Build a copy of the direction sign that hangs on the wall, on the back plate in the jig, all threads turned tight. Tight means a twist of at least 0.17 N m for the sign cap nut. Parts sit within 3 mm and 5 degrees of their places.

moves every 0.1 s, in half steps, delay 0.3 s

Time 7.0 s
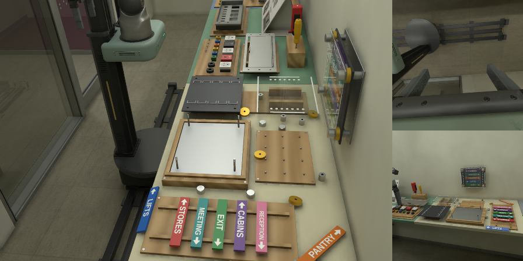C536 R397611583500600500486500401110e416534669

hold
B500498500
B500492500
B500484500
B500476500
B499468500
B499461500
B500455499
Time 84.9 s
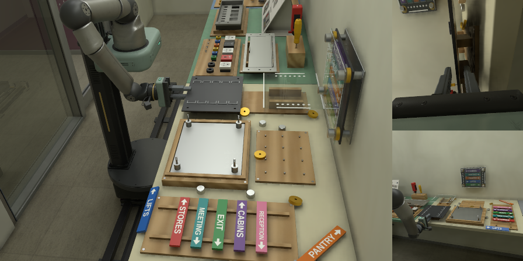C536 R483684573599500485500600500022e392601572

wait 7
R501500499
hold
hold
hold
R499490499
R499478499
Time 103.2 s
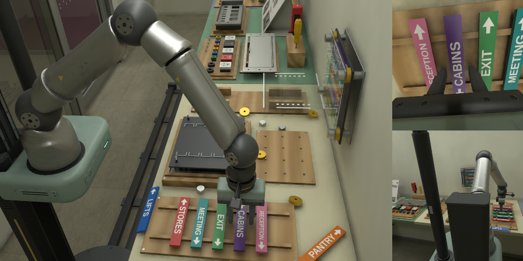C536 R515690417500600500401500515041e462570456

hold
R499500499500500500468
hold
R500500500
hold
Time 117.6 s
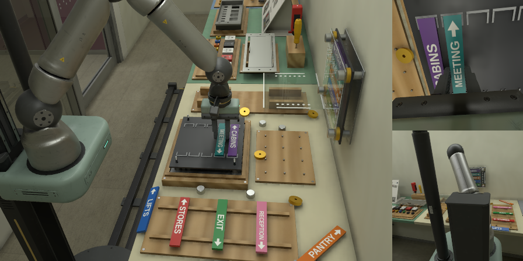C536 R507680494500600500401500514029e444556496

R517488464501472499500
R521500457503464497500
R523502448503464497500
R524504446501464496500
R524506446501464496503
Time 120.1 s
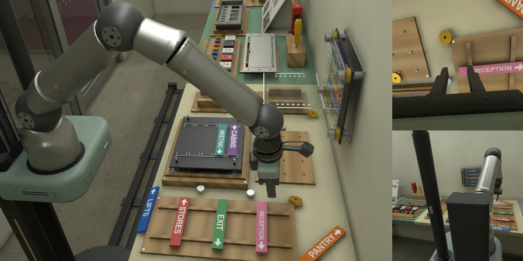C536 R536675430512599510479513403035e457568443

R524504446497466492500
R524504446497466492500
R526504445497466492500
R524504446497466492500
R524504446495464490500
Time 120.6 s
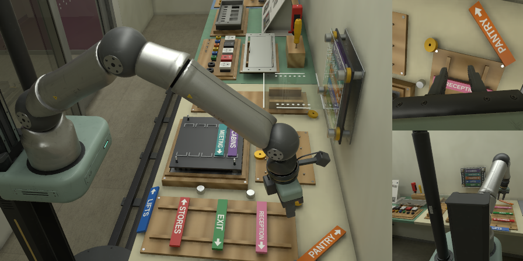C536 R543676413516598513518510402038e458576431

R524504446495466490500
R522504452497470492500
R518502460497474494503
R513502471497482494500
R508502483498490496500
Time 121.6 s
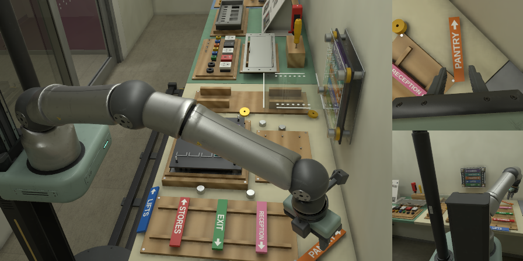C536 R553678391521596517563500422041e462597417

R501510501
R504520504
R509534505499498501500
R512544508
R512544508
R509536505
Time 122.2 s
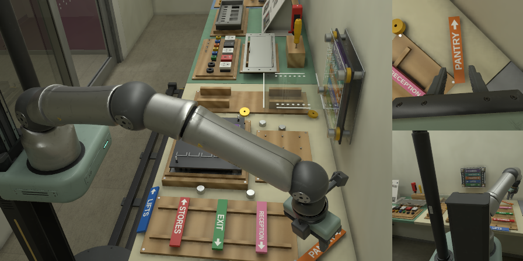C536 R554680391521596517563500422041e462599417

R504528504
R504522504
R503510503
R500504500
hold
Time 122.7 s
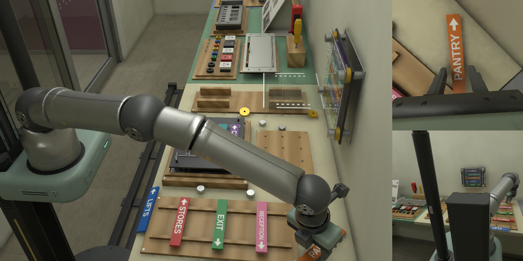C536 R556691393520597516563500423041e465607418

R500500500500500500491
hold
hold
hold
R500500500500500500468
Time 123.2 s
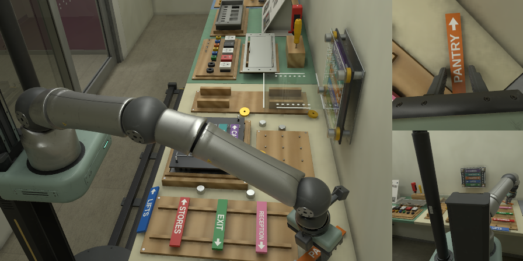C536 R556692393520597516563500423036e466608418

hold
hold
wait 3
R500490500
R500474500
R500450500
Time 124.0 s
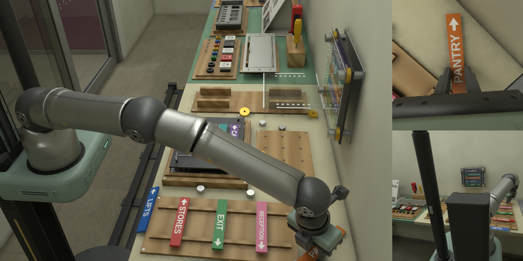C536 R556692393520597516563500423025e466608418

R497432503500502500500
R489436517500510503500
R482454532500520506500
R475474545500528508500
R471488549499534510500
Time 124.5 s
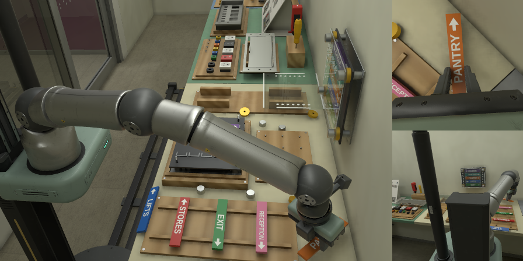C536 R556682393520597516563500422025e464602419

R470496554499534510500
R469498555499534510500
R470496554499536510500
R470496554498536509500
R470496554498534509500
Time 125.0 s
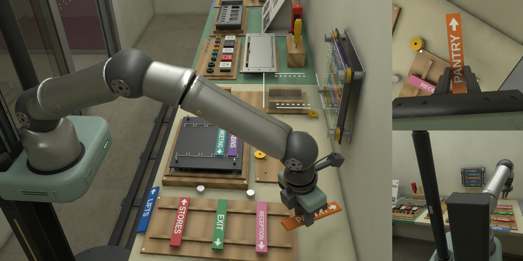C536 R550675404517598511542503409025e461583427

R470496554496534507500e496464558
R469496555496536507500e496466561
R469496555497536506500
R470496554497536506500
R470496554495534506500
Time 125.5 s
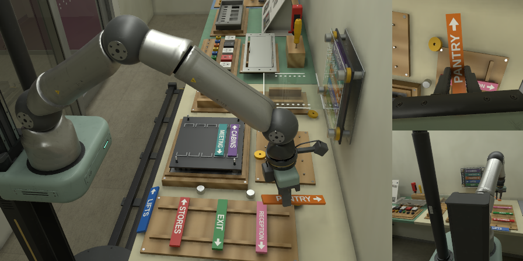C536 R541675421511599503505503400025e459571441

R469496555495534506500
R470496554496536504500
R470496554494536503500
R470496557494536503500
R469496555494536503500
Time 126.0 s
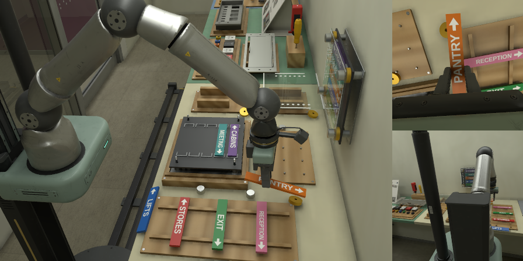C536 R532673436506600496471498404025e456563457

R470496554493534502500
R470496554493534502500
R470496554493536502500
R470496554493536502500
R469496555492536500500
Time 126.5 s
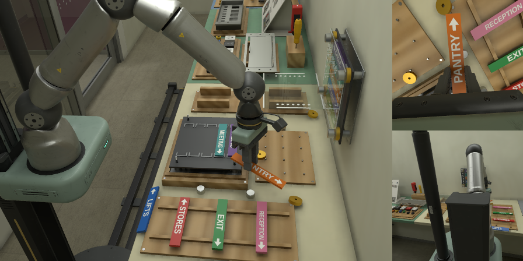C536 R524672451502599489440492420025e453559472

R470496554492536500500
R470496554490534499500
R469496555491534498500
R469496555491534498500
R470496554490534499500
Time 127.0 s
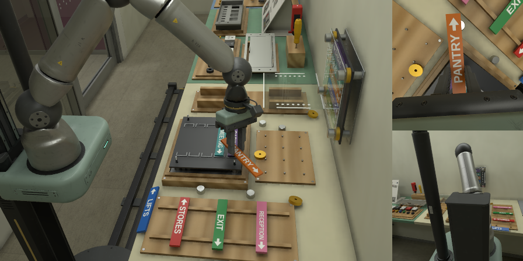C536 R515671467496598482417487447025e448557487

R470498554489536498500
R470496554490536496500
R470496554490534496500
R471498552488534495500
R474504549488532495500
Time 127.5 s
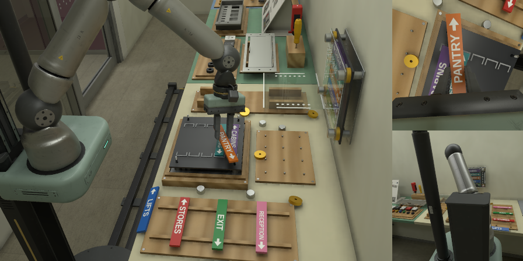C536 R507670482491596475403485479025e442557500

R476516541491526498500
R483528528494518497500
R491530516
R496526507
R499516501500500500500
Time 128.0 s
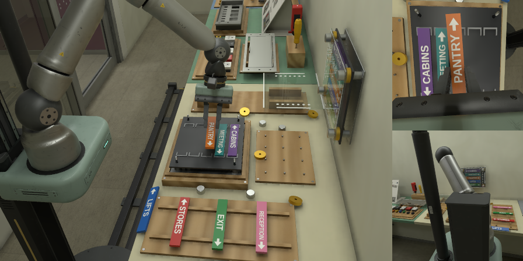C536 R499671495486594469401489510025e437559512

R500504500
hold
hold
hold
R503504500502500504500
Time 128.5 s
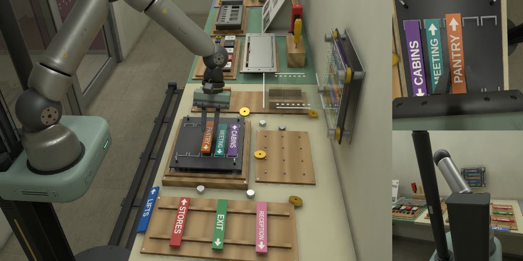C536 R498677498486594468402490514025e438562515

R504508498505500510500
R504510498503500508500
R501508501502500504500
R500506503
R500506500
R500504500501500499500
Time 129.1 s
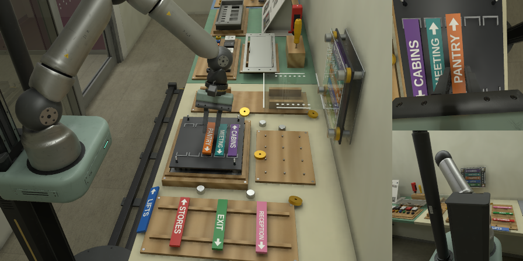C536 R498678497481594470402485514025e441564514

R500502500504500498500
hold
hold
R501502501500500494500
R501504501499500486500
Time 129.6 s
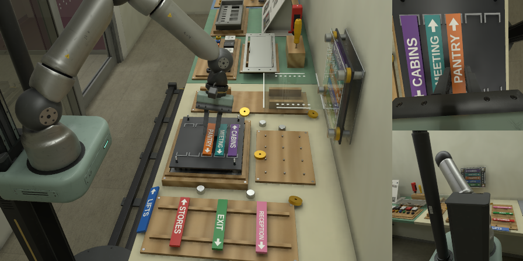C536 R498679498481594472402485514025e442564513

R500502500498500485500
R499504499498500490500
hold
hold
R500502500500500500510
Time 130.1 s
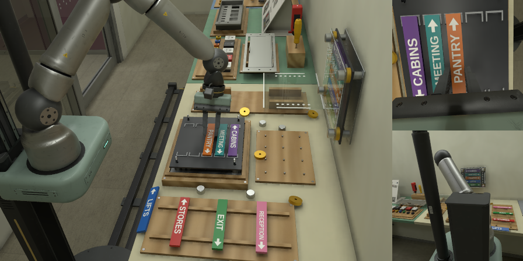C536 R498680498489595471401493514025e439563514

R497502500500500500504
R497492500
R499480499
R497462494
R494452483
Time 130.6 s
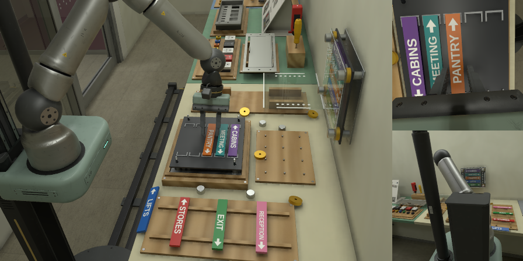C536 R498680498491595471401494514031e438562515

R478468453503500497500
R467490424505500491500
R460502410505500491500
R459506408505500491503
R459506408505500491500
